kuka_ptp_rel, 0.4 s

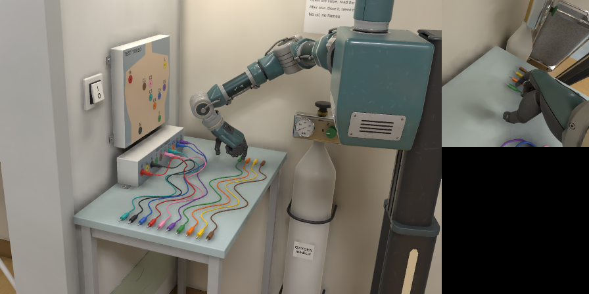R joints 63 67 -95 79 -102 95 26, 370 -506 27, 6 -35 -94, -100 5 -8, 48, tips 15 4 124, 15 89 125, 7 44 74, -10 40 66, -22 39 60. Torso joints 751. Base. Camera 222 1074 656, 11 -93 -36, -99 -13 4

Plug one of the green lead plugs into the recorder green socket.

PTP_REL {A1 -0.31, A2 -0.18, A3 0.07, A4 -0.38, A5 0.28, A6 -0.49, A7 -0.28}
GRIP(47.6)
SET_index({index_x 0.0, index_y -1.0, index_z -2.0})
